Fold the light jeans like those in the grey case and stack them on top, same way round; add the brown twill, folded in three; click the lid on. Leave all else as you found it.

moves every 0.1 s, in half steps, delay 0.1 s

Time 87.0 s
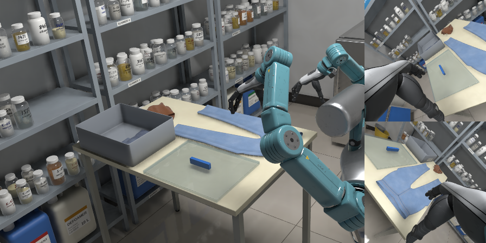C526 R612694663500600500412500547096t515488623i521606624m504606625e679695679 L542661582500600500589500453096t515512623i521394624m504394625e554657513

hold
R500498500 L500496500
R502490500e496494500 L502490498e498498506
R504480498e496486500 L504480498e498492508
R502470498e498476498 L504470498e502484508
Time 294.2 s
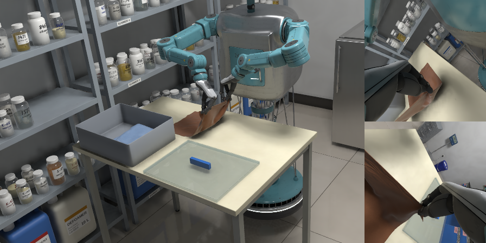C526 R503706688463592488570519432000t516542625i523551626m504544624e465653769 L533712727489598487576500435000t508447621i520462621m506442631e599641662

R500500500
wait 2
R498500500 L500502500
R496502500498500498500 L498504500
R492506502496498496500 L494506502498498498500
R488510502496498494500 L490508502496498496500
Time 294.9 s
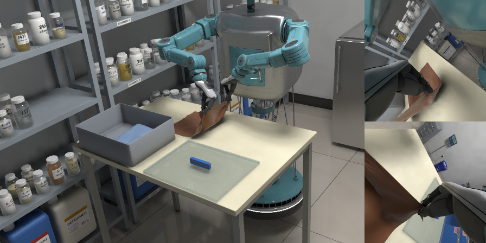C526 R502707688464592487571518432000t516542625i523551626m504544624e464653769 L533712727489598487576500435000t508447621i520462621m506442631e599642662

R486514504496496492500 L488512504494498494500
R482516504494496490500 L486516504492498494500
R476520508492496488500 L482518506492498494500
R472522510490494486500 L478518506490498494500
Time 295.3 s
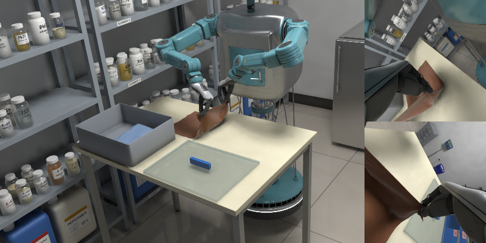C526 R498710688472594482574509433000t516542625i523551626m504544624e461658776 L530715727494598481577493437000t508447621i520462621m506442631e591642665

R470522512490494486500 L476518508490498492500
R470520512490494486500 L476518510492498492500
R470520514492494486500 L478518510492498492500
R470520514492494486500 L480518510492498494500
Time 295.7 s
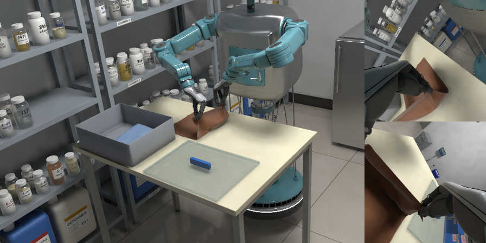C526 R493715691483595474577497436000t516542625i523551626m504544624e459662784 L525719729500597475577484439000t508447621i520462621m506442631e582643669

R472520514492496486500 L480518510492498494500
R472522514492496484500 L480518512492498494500
R474522514494496484500 L480518512492498494500
R474524514494496486500 L480518512492498494500
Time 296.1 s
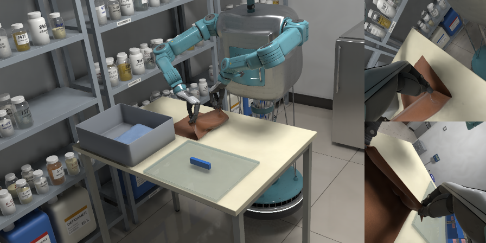C526 R487719694494595469578485439000t516542625i523551626m504544624e458668790 L521723731505595469577477441000t508446621i520462621m506442631e574645674

R474524514494496486500 L480518512492498494500
R476524514494496486500 L482518514492498494500e466498528
R478526514494496488500 L484520512492498494500e468502530
R480528514494496488500 L486520512494498494500
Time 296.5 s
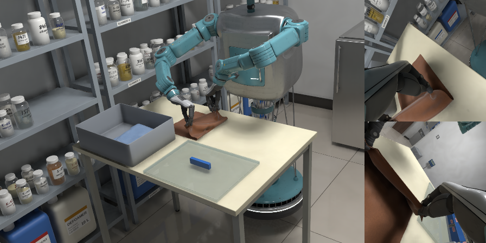C526 R483724696504594466578476442000t516542625i523551626m504544624e459672794 L517726733509593465577471443000t508446621i520462621m506442631e569645679

R480528512496496488500 L486520512494498496500
R482530512496496488500 L488522510494498496500e484526520
R486526510496498490500 L490520508e490532516
R490524508496498492500 L492516508496500498500e494530512
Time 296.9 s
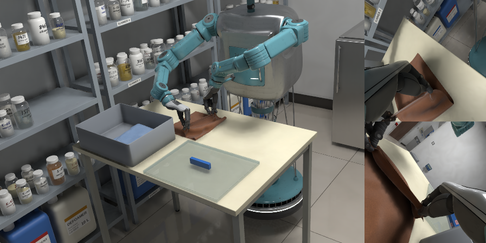C526 R479730699513592463577467445000t516542625i523551626m504544624e462678795 L515731735513591461577466446000t508446620i520462621m506442631e564648684

R492518506 L494512506e496526510
R494516504498500496500 L496512504498500498500e500524506
R496510502 L498508502e502522504
R498506502 L498504502e504520502
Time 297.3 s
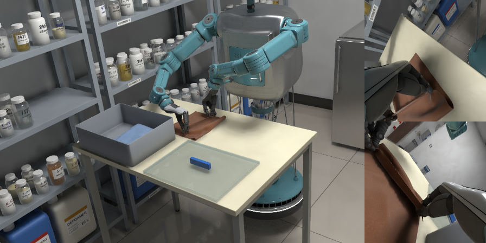C526 R478734700517591461576463446000t516543625i523551626m504544624e464681796 L513734736514590459576464446000t508446620i520462621m506442631e563655686

hold
R498502500
hold
hold
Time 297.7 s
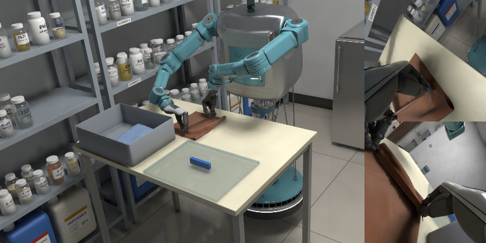C526 R477734700516591461576463446000t516543625i523551626m504544624e464681796 L513734736514590459576464446000t508446620i520462621m506442631e564657686

hold
Rt502530486i496479490m501494496 Lt510484492i499506497m499517492
Rt501515494i497492497m501503499 Lt509498498i500495501m499510494
Rt500497498i499504499m501513501 Lt506514503i502482505m499501495
Rt500490499i499510500 Lt506520504i501479504m499495497
Rt500488499i500512500m501514501 Lt507524505i501477505m499496497
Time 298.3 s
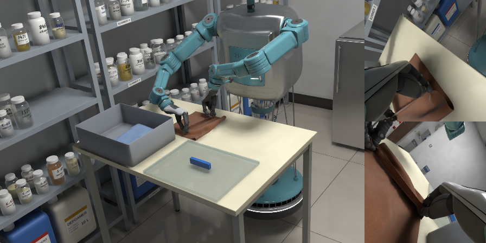C526 R477734700516591461576463446000t515542624i521554626m504552625e464681796 L513734736514590459576464446000t508448619i520458621m505439629e564657686

Rt500490500i500508499 Lt509526506i501476504m499500495
Rt500496500i500501499m500504500 Lt511530507i501473506m500502495
Lt513534508i501470507
Rt500498500i500501500m500502500 Lt514542509i501464508m500500498
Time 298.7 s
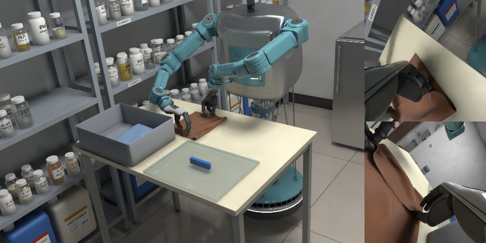C526 R477734700516591461576463446015t515532624i521562625m504562625e464681796 L513734736514590459576464446011t513464622i521440624m504438623e564657686

Lt508521503i501483502m500498500
Rt500495500i500505500m500505500 Lt497499500i500501500m500495502
Lt494489499i500506500
L500502500i500508500
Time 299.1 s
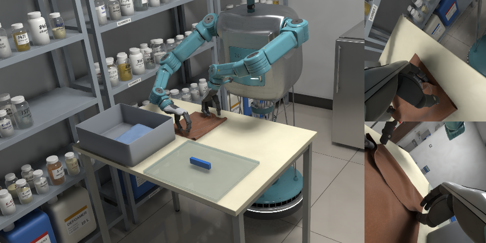C526 R478734700516591461576463446023t515528624i521566625m504566625e464681796 L513734736514590459576464446033t518479625i521428626m504434625e564657686

hold
Lt499497500
hold
Ri500501500m500501500 Lt499501500i500498500m500497501
hold
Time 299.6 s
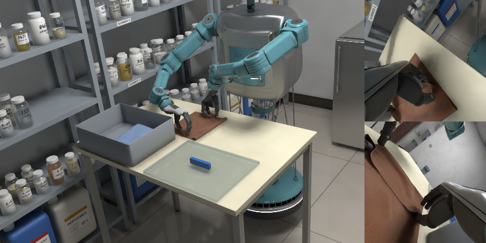C526 R478734700516591461576463446025t515527624i521567625m504567625e464681796 L513734736514590459576464446025t516473625i521433626m504433625e564657686

Lm500498500
Lt500501500
L498500502
R498500502 Le502512502
R494498506 L494498506
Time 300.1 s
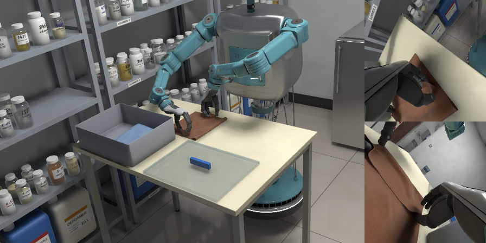C526 R478734700516591461576463446026t515527624i521568625m504568625e464681796 L513734736514590459576464446029t515475624i521431626m504431625e563657686

R490496510 L488496510e498518508
R486492514502500500500t500499500 L484492516502500502500e498524512
R480490516504500502500 L482488522504500502500e500528512
R482482514506500502500t500498500i500501500m500501500 L482480518506502502500e504526508
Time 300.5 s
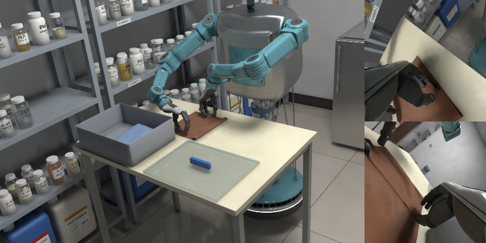C526 R475733702516591462576464446026t515526624i521568625m504568625e463681797 L511733739514591460577465446029t515475624i521431626m504431625e563661687

R488476510508502504500 L486474512508502504500e512526500
R496470506512502506500i500501500m500501500 L490468506510502506500e518518490
R500468502514502508500m500501500 L496466502512502508500e518506482
R502468502514502508500e480462496 L498466500514504508500
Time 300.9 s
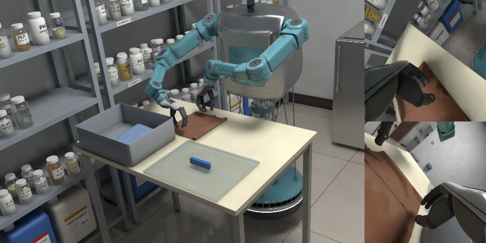C526 R473727704511594469576472442029t515525624i521569625m504569625e459674799 L508726741509594467577472442029t515475624i521431626m504431625e566666687

R502468502514502508500 L500466498516504508500
R506468498514502506500 L502468494516502508500
R512470494516502506500 L508472490514502506500
R518472488514502506500 L512476486514502504500
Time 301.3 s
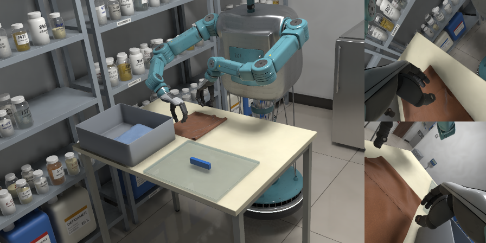C526 R474720704506598479577482438029t515525624i521569625m504569625e456667796 L508720741503597477577483438029t515475624i521431626m504431625e572665681

R520478486512502506500 L516478482512502504500
R524482484510500504500 L518484478510502504500
R524484482508500502500 L520488478510500502500
R522488482506500502500 L518490480508500500500
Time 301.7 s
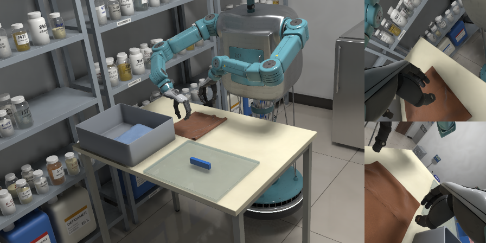C526 R478716701502599487577490437029t515525624i521569625m504569625e457664791 L512716737500599485577491436029t515475624i521431626m504431625e579665675

R518490486506500502500 L516492482506500500500
R514494490 L512496486504500500500
R510496492502500500500 L508498490504500500500
hold
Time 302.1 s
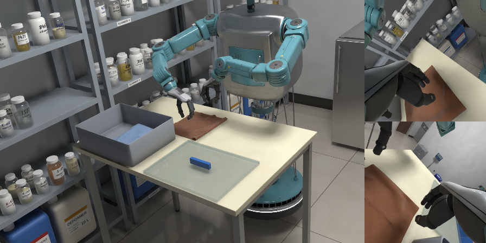C526 R482715699501599490577492436029t515525624i521569625m504569625e457662788 L514715734500599489577493436029t515475624i521431626m504431625e583664673

hold
hold
R502500498i500501500 L502502498
R504502496 L504502496
R506504494502500500500 L506504494502500502500
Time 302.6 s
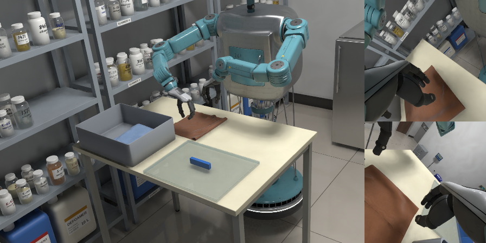C526 R482715699502599490577492436029t515525624i521569625m504569625e457662787 L515715734500599489577493436029t515475624i521431626m504431625e584665672

R510506492504500500500t500499500m500501500 L508506492504500502500
R514508488504500502500 L510510488506500502500
R516510486504500502500i500501500 L514512484506502500500t500501500
R518514482506500500500 L516516484508502502500
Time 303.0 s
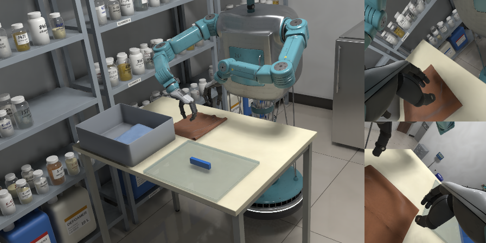C526 R485717697501600492577495436031t515524624i521570625m504570625e459663783 L517717731499600493576497436029t515475624i521431626m504431625e589666670

R520518480506502500500t500499500m500501500 L518518482508500502500
R524522480506502500500 L520522480510500502500
R524524480506500502500t500498500i500501500 L520526480510500502500
R520528482506500502500e518502468 L516530480508500502500
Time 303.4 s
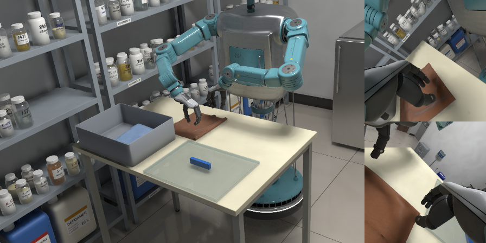C526 R489721693500600497576498435032t515523624i521571625m504571625e463664777 L521721727497600500576502435030t515476624i521431626m504431625e598669668

R518532484504500500500 L514532484506500502500
R514534486504500500500 L510534488504500500500
R510536490 L508536492504500500500
R504534494 L504534496
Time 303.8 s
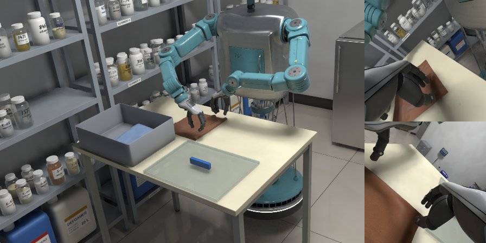C526 R492727690500600500576500435034t515522624i521571625m504571625e466666773 L523727725496600503576505435030t515476624i521431626m504431625e602671668

R502534498 L502534498
R500532500 L500530500
R500526500 L500526500e498506502
R500522500 L500520500
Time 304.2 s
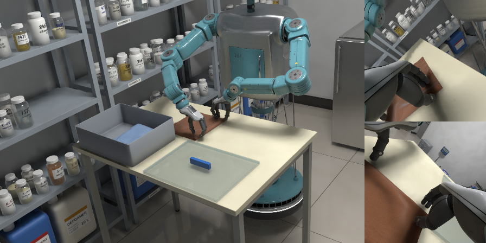C526 R493735690500600500576500436034t515522624i521571625m504571625e469670771 L524735725496600504576506435030t515476624i521431626m504431625e603675670

R500516500 L500514500
R500510500 L500510502
R500506500 L500506500
Rt500500501
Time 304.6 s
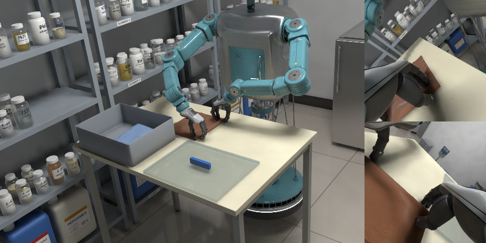C526 R493737690500600500576500435034t515522624i521571625m504571625e470671771 L523736725496600504576506435031t515476624i521431626m504431625e603675670

Rt500502501i500498500m500498500 Lt500499500i500502499
Rt500503500i500499500m500499500 L500506500t501495499i500505499m500501500
R498506502t501509498i500495499m500497499 L498506500t501491498i500507498m500503499
R496506504t500504500i500497500m500498500 L498506502t502484496i499510497m500505498
Rt500506499i500497500m500498500 L496506504502500502500t501484496i499509498m500505499
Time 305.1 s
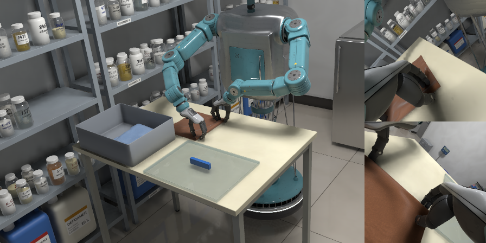C526 R492737690499600500576501435027t515526624i521568625m504569625e470671771 L523737725496600504576505435022t515472623i521436624m504433625e603675670

R498504504t500498501i500501501 Lt502481493i499512496m501507498
R496504506t500502500i500496500m500495500 L496500502502500502500t502481493i500512496m501507498
R496504506t500502501 L496500502502500502500i500511496m500507498
R496504506t500504499m500498499 L496500502502500502500t501486494
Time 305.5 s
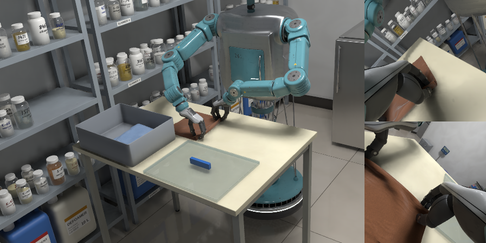C526 R492737690500600500576500435021t515529624i521566625m504566625e469671772 L522737726495600505576507435001t517458620i521443623m505441622e602676671

R496504504502500500500t501515496i499489497m500495498 L496500504502500502500t501485494i499513496m500504500
R496506504t503525490i499483494m500492497 L496500504504500504500t501484493i499514495m500504499
R496504504t503524490i499484494m500491497 L496500504504500506500t501483493i499515495m500504499
R494502506500500502500t502516493i500489496 L496502502504500506500t501482492i499516494m500505499
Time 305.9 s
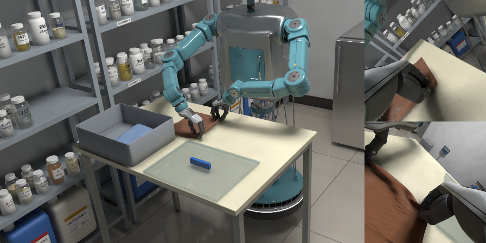C526 R491737691500600501576501435000t516543620i521556623m504559623e469671772 L521737726492599507576511436000t517458621i521444624m504444622e603677671

R494500506t502516494m500496499 Lt501481492
Rt502516493i499487495m500496499 Lt502480491i499517493m501505498
Rt502517493i498486495m500495499 L500502500m501505498
R498502500t502517492i498484494 Lt502479491m500506498
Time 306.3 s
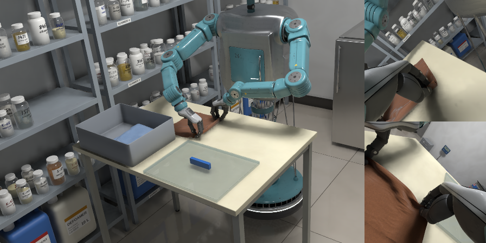C526 R490737692499600501576502436000t516544620i521557624m504556622e468671773 L521737727490599508575513436000t517458621i520444624m504445623e604677671

Rt502518492m500495499
Ri500483493m501495498 Li499518493
Rt503519491m501495498 Lt502478490i499519492
Rm501494498 Lm501506497
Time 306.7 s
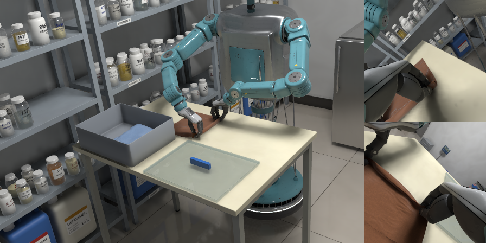C526 R490737692499600501576502435000t516544621i521556624m504555623e468671773 L521737727490599509575513436000t516458622i519444625m504445624e604677671

Rt502520491i499483493 Lm501507497
hold
hold
R500502502t502521490i497482492m500493497 L500502498t503477489i502520492
R500500502 L500498498
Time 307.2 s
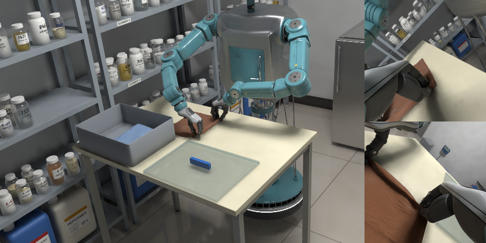C526 R490737692499600501576502435000t516544622i521556625m505554623e468671773 L521737727490599509575513436000t516458622i519444625m504446624e604677671

R500496500502500502500i499481492 L500494500
R500490500t504521490 L500490502498500498500t501476489m500507497
R500484500500500504500 L498484502
R498480502t502521490 L496480502498500496500t502476489
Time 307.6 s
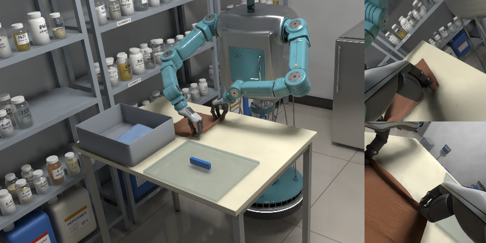C526 R490736692498600502576503436000t517545622i526554625m504553624e468670773 L521735727491599508576512436000t516458622i524446625m504446624e603677671

R498476504500500504500i493485493m500493497e488478506 L496476502498500496500
R496472504498500504500 L496472504496500496500i495519491
R494468504 L494470508496500496500m501508496
R492470508498500502500t502521490i494484493 L490470510496500494500
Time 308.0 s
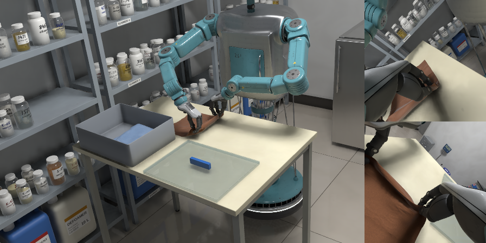C526 R489730693495600501576505435000t516545622i526554625m504553624e465666774 L520730728494600506576509435000t516457622i525446625m504446624e601674670

R488472512496500500500 L484472512494500496500
R484474514494500498500i494483492 L484474514494500496500t503477489
R482476518494500498500t502522489m501492496 L482476518494500496500
R480480520494500498500 L480480520494500496500
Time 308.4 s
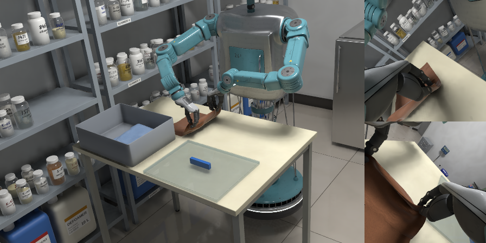C526 R486724695495600497576502435000t515545622i525554625m504553624e462664778 L517724730497600502576503435000t516457622i525447625m505446624e595671670

R476484520494500496500i496482492 L476484520494500496500
R476486522494498496500 L474486520494498494500
R476488522492498496500i498481491 L474488522494500494500
R474490522492500496500 L476488524492500496500
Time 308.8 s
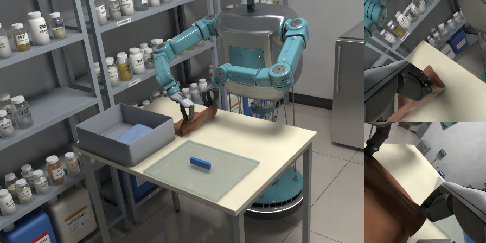C526 R481720700497600492577497436000t514546622i518555625m503553624e458664787 L512720735501600497576497435000t516457622i525447625m505446624e584669674

R474492522494500496500i501480491 L476490524492500496500t503477489
R474494524494500498500t504522489e490496530 L474494522494500494500
R474498524494498496500e492500532 L474498522494500494500
R474500524492498496500e492500532 L474500524492498494500
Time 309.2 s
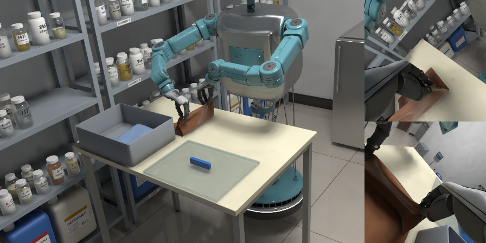C526 R476719704499599488577493436000t516545622i523555626m504553624e456664792 L507719739505600492576491436000t516457622i525447625m505446624e577667678

R474504524492500496500e496508532 L472504524492498496500
R474506524492500496500e498510530 L474506524494500496500
R474510522492498494500e500512526 L474508524494500494500
R474512522492498494500 L474512522492500494500
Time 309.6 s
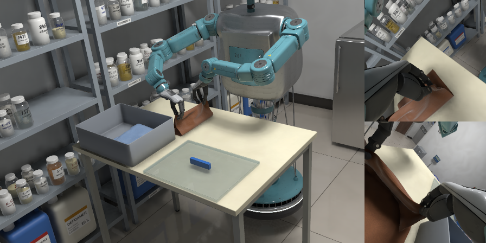C526 R471720709503598482577486437000t516545622i523555626m504553624e455665799 L502720744509599488576485437000t516457622i525447625m505446624e569666684

R474514522492500494500 L474514522492500494500
R476516522492500494500 L476514522492500494500
R476518522492498494500 L478516522492500494500e476516544
R476518520492498494500 L478518520492500494500e478518544
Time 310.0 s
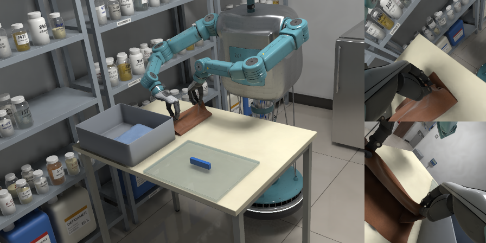C526 R465723714508597475576478439000t516545622i523555626m504553624e456668805 L496723748515597481575477438000t516457622i525447625m505446624e560666695

R478520520492498494500 L478520518494498496500
R482524518492500494500 L480522518492498496500
R484524516492500496500 L482524516492500496500
R484524514494498496500 L486524514492500496500e486512540
